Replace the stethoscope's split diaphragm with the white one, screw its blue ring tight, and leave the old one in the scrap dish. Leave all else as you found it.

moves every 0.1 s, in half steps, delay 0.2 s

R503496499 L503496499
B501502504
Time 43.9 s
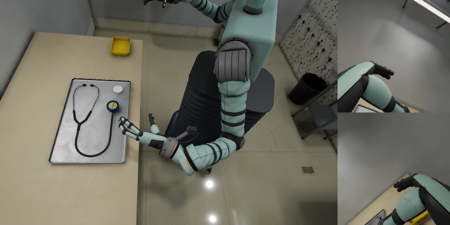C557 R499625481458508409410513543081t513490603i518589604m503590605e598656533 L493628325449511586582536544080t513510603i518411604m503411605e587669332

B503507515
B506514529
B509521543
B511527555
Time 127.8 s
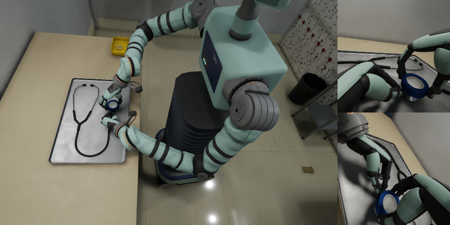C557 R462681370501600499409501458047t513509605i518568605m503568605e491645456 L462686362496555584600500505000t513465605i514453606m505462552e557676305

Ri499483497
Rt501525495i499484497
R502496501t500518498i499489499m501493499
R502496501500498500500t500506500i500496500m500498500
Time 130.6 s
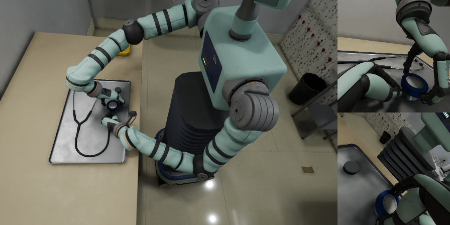C557 R462680371500600500600500509057t513505605i518574605m504574605e480625423 L462686361496555584600500505000t513465605i514453606m505462552e557676305

R502500504500506500500t500504500i500495500m500495500
R503498502500512500500t500499500i501500500m500499500
R502496501499534502500t501516498i500490499m500495499
R502498501499564502500t503533492i499480496m500490497
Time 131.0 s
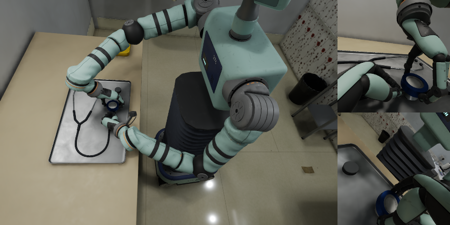C557 R462681371500600500600500507050t512507605i518570605m504570606e480625424 L462686361495555584600500505000t513465605i514453606m505462552e557676305

R503498502500590500500t505543485i499472492m500484495
R503496502500608500500t504538488i499474494m500485496
R502498501497616501500t503535490m500484497
R502498501497620501500t502529493i498480496m500488498
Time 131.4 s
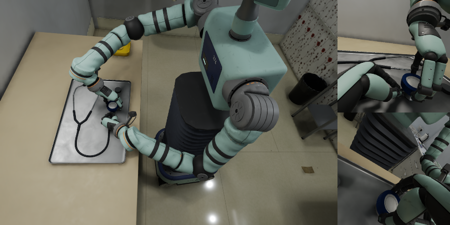C557 R462681371500600501589501454045t513511604i519568605m503569605e480628436 L462686361496555584600500505000t513465604i514453606m505462552e557676305

R502498501498620499500t502521496i498485498m501490499
R502498501497618501500t501515498i499489499m501493499
R502498501499618502500t501511499i499491499m501494499e518504550
R503498499500618500500t500508499i499493499m500495499
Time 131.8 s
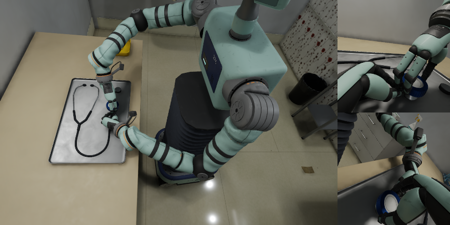C557 R462681371500600501519501402045t513511605i518568605m503569605e484633457 L462686362496555584600500505000t513465604i514453606m505462552e557676305

R501498498500618500500t500506499i499494499
R500498500499618502500t500511499i499491499m500493499e516552468
R500498500499620502500t501518498i499487499m500491499
R500498500501612503500t502526495i499482497m500489498
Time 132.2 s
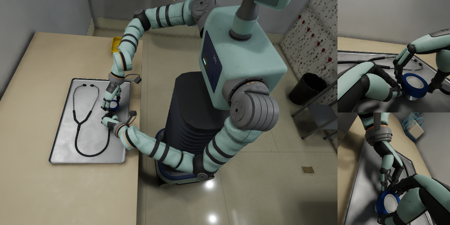C557 R462681371501600501436501423047t513509604i518569605m503569605e487636463 L462686362496555584600500505000t513465605i514453606m505462552e557676306

R500496500502570504500t501526495m500489498
R500496500502526504500t501525495
R501496503t500524496i500484498m501490498
Rt500522496i500486498m501491498
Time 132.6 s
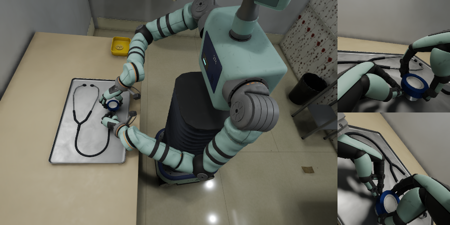C557 R462681370501600499403501475046t513510605i518568605m503568605e490646451 L462686362496555584600500505000t513465605i514453606m505462552e557676306

Rt500516498i499490499m500494499
R502498501500498500500t500505500i499497500m500498500
R502498501500496500500t500499500i499500500m499500500
R502498501500496500500t500499500i500501500m500501500
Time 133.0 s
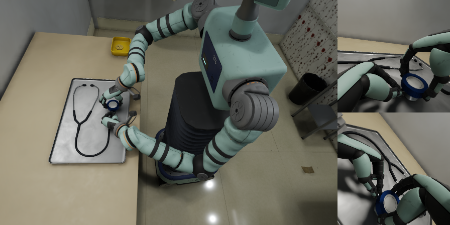C557 R462681370500600500403500477046t513509605i518568605m504568606e490647450 L462686362496555584600500505000t513465605i514453606m505462552e557676306

R502498501502490501500t500499500i500502500m500502500
R503498502502464501500t500498500i500502500m500502500
R503498502501434498500t499496500i500505500m500505500
R503496502501408498500
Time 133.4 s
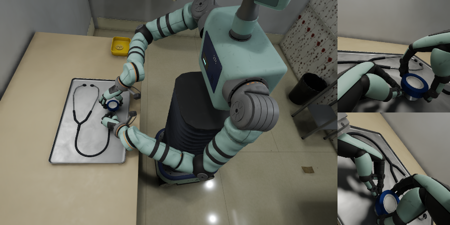C557 R462681370500600500405500470051t514507605i518570606m503570606e490646451 L462686362496555584600500505000t513465605i514453606m505462552e557676305

R503496502500390500500t499498500i500503500
R501496503498382499500i500501500
R499496502498382499500t500501500
R500496500498382499500i501500500
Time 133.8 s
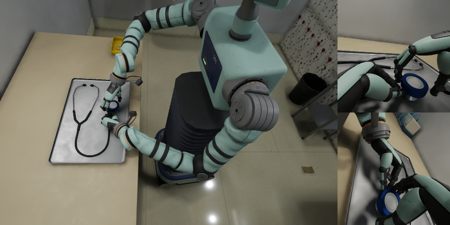C557 R463681371500600502439501421058t513504605i518574606m503574606e488637462 L462686361496555584600500505000t513465605i514453606m505462552e557676305

R500494500498382499500e482494450
R503496499498380499500i501500500
R503498499500380500500
R503496499500380500500
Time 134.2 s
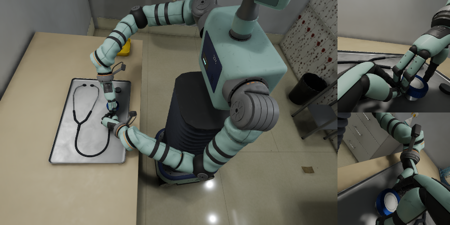C557 R462681371500600501534501406057t513504605i517574605m503574606e483630459 L462686362495555584600500505000t513465605i514453606m505462552e557676305

R503496499501382498500
R503496499502382501500
R502496501503388502500
R502496501503428502500
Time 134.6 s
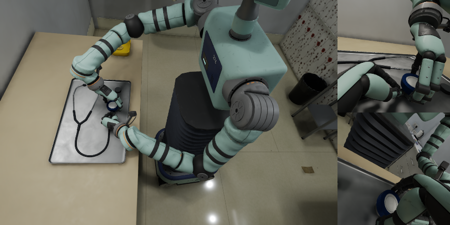C557 R462681371501600499594499467057t513504605i518574605m503575606e480628438 L462686362496555584600500505000t513465605i514453606m505462552e557676305

hold
hold
hold
hold
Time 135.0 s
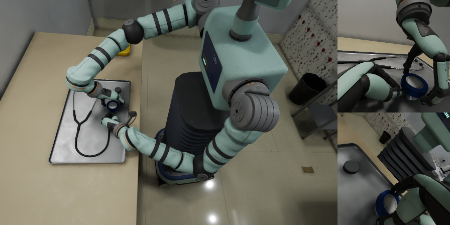C557 R462681371500600500600500509057t513504605i518574605m503575606e480624423 L462686361496555584600500505000t513465605i514453606m505462552e557676305

hold
Rt500504500i500496500m500495500
R502496501500502500500
R502496501500506500500t500504500i500496500m500495500
R503496502500512500500t500504500i500496500m500495500
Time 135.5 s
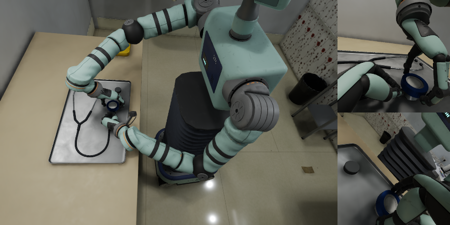C557 R462681371500600500600500509056t513505605i518573605m503574606e480624423 L462686361496555584600500505000t513465605i514453606m505462552e557676305

R503498502500536500500i499500500m500500499
R502498501500564500500t500507500i499495500m500497499
R502496501499590502500t502524496i499484498m500491498
R502496504499608502500t504539488i499473494m500485496
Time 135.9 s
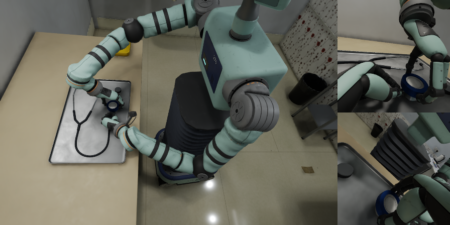C557 R462681371500600500599500488049t512508605i518570606m503570605e480625427 L462686361496555584600500505000t513465605i514453606m505462552e557676305

R502498504498616499500t505542485i499471492m501484496e512520610
R503498502498620499500t505540486m501483496
R502498501499620502500t504535489i500475494m501485497
R502498501499618502500t502528493i500480496m500488498
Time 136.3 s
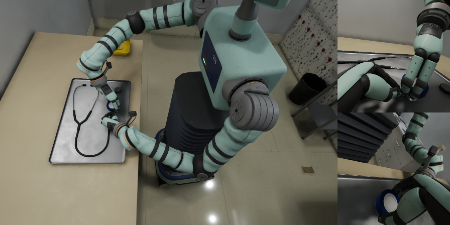C557 R462681371500600501569501428045t512511605i517569605m503569605e481629447 L462686362496555584600500505000t513465604i514453606m505462552e557676305

R503498499497618501500t501520496i500485498m500491499e516500549
R504498498497618501500t501514498i500489499m500493499
R503498499497618501500t500511498i500491499m501495499
R501498498499620502500t500508499i500493499
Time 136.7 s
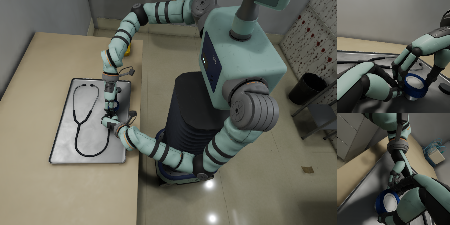C557 R462681371500600501476501403046t513510605i518569605m503568605e484629463 L462686362496555584600500505000t513465605i514453606m505462552e557676305

R499496497499620502500t500507500i500494500m500496500
R498496499499612502500t501512499i499492499m500495499
R500496500501570503500t501521497i499488499m500493499
Rt502529494i499482497m500490498
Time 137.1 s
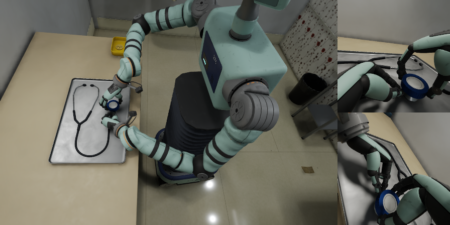C557 R462681371501600499410501457047t512508604i518568605m503568605e487638458 L462686362496555584600500505000t513465605i514453606m505462552e557676305

R502496501502506501500t502530494
Rt503528494
Rt503525495i499484497m501491498
Rt502518498i499489499m500494499
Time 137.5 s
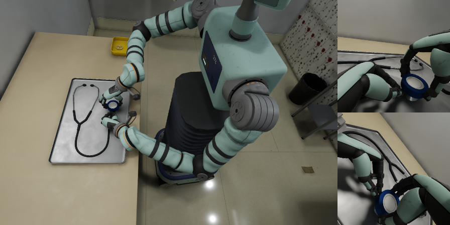C557 R462681370500600500403500477046t512510605i518568605m503568605e488642451 L462686362496555584600500505000t513465605i514453606m505462552e557676305

R502496501500498500500t500506500i500496500m500498500
R502496501500496500500t499500500i500501500m500501500
R502496501500496500500t500499500i500501500m500501500
R502496501500490500500t500499500i500502500m500502500
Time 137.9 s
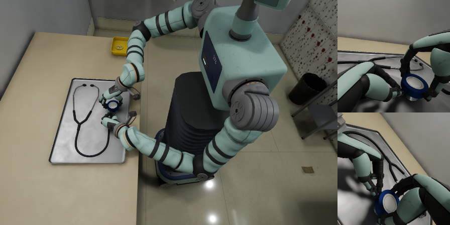C557 R462681370500600500403500477047t513509605i518568605m503568605e488642451 L462686361496555584600500505000t513465605i514453606m505462552e557676305

R502496501500464500500t500498500i500502500m500502500
R503498502500436500500t500495500i500505500m500505500
R503498502500410500500t500497500i500504500
R503498502500390500500i499502500
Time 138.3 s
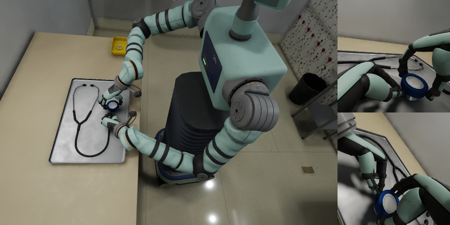C557 R462681370500600500407500464051t513507605i518571605m503570606e487640454 L462686361496555584600500505000t513465605i514453606m505462552e557676305

R503496502498384499500
R502496501498386499500
R500496500498386499500
R497496501498384499500t500501500i501500500
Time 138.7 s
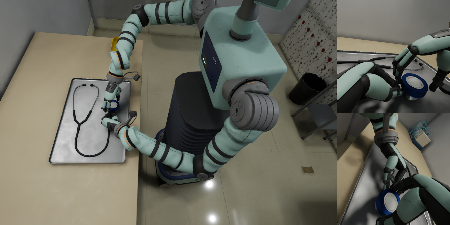C557 R462681371500600501458501409058t513504605i516574605m503574606e485630464 L462686361495555584600500505000t513465605i514453606m505462552e557676305

R503496499498382499500m501501500
R504496498498380499500
R503496499500380500500
R503496499502380501500
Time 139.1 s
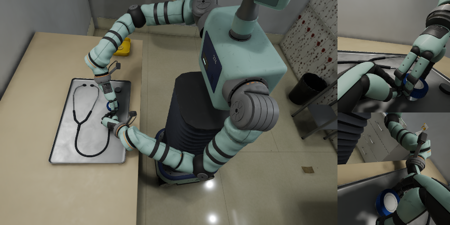C557 R462681371500600500551500414057t513505605i518574605m503574605e481627456 L462686362495555584600500505000t513465605i514453606m505462552e557676305

R504496501502380501500
R503496502502386501500
R502496501502426501500
R502496501503470502500
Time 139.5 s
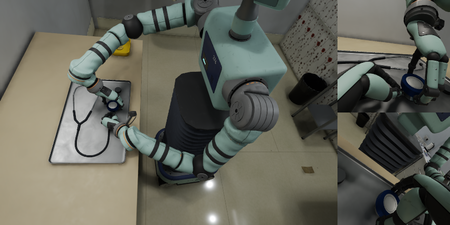C557 R462681371500600499599499486057t513505605i518574605m504574605e479625433 L462686361496555584600500505000t513465605i514453606m505462552e557676305

hold
R502498504502500501500
Rt500501500i500498500m500498500
Rt500504500i500496500m500495500
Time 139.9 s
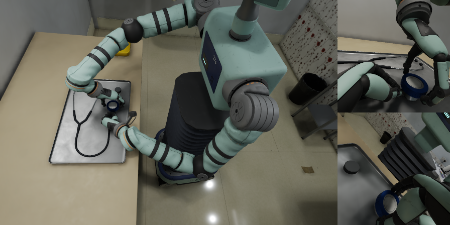C557 R462681371500600500600500509057t513505605i518574605m504574605e480623423 L462686361496555584600500505000t513465605i514453606m505462552e557676305

R501498503500504500500i500496500
R501498503500506500500i500496500m500495500
R503498502500510500500t500504500i500495500m500499500
R503498502500532500500i499500500
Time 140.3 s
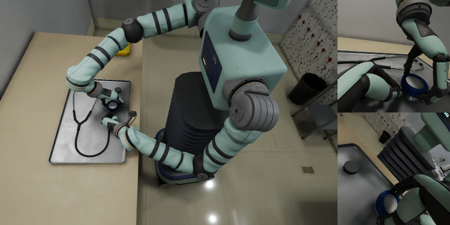C557 R462681371500600500600500508051t513507605i518571605m504571605e480623423 L462686361496555584600500505000t513465605i514453606m505462552e557676305

R502498501500560500500t501506500i500497500m500497500
R502498501499588502500t502523496i499485498m500491498
R503498502499608502500t504537489i499474494m500485496
R502498504500616500500t504541486i499472493m500484496e510514609
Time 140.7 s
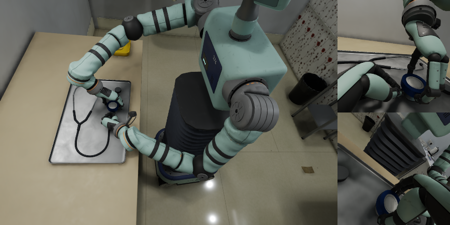C557 R462681371500600500597500475048t513509605i518570606m504570606e479625430 L462686361496555584600500505000t513465604i514453606m505462552e557676305

R502496501498618499500t503538487m500483496
R502498501497620501500t502533490i499476494m500484496
R502498501499618502500t501526494i499481497m500488498
R503498499499614502500t501518497i499486498m500491499 Li510543468
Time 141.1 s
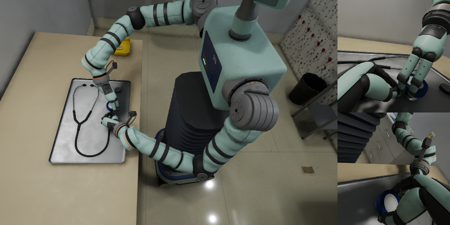C557 R462681371500600501543501410045t513512605i518568605m503569605e481627452 L462686362496555584600500505000t513465604i514453606m505462552e557676305

R504498498497610501500t500512498i499490499m501493499e520528525
R503498499497610501500t500508499i499492499m501494499e525560502
R500498500500616500500t500506499i499494499m500495499
R498498499500620500500t500508499i499493499m500494499
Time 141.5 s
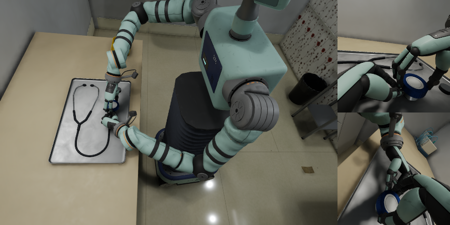C557 R463681371501600501461501408046t513510604i518568605m503569605e484628464 L462686362496555584600500505000t513465605i514453606m505462552e557676306

R498496499501618503500t500515498i499489499m500492499
R500496500501584506500t501523496i499484498m500490498
R500496500502536504500t501527495i499483497m500489498
R501496503502508501500t501526495m500490498
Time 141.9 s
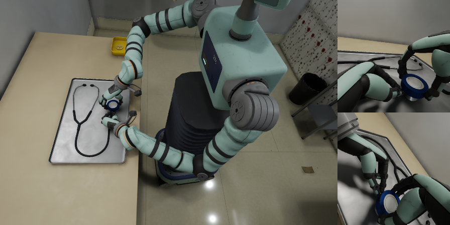C557 R462681370501600499405501469046t513509604i518568605m504569605e487640455 L462686362496555584600500505000t513465605i514453606m505462552e557676306

Rt501524496i499485498
Rt500521497i499487499m500492499
Rt500510499i500494499m500496499
Rt500499500i500500499m500501500
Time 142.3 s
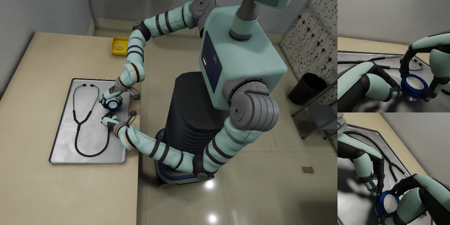C557 R462681370500600500403500477046t513509604i518567605m503568605e487642451 L462686362496555584600500505000t513465605i514453606m505462552e557676305

R502496501500496500500i500501500
R502496501500492500500t500499500i500501500m500502500
R502496501502472501500t499498500i500502500m500502500
R503498502502444501500t499496500i500503500m500504500
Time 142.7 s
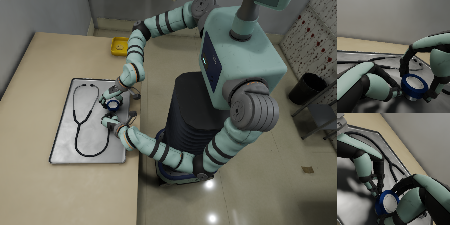C557 R462681370500600500403500475050t514507604i518569605m503570605e487642451 L462686362496555584600500505000t513465605i514453606m505462552e557676305

R503498502500416500500i499505500
R503498502499394497500t500498500i499503500
R503496502499386497500
R501496503498386499500
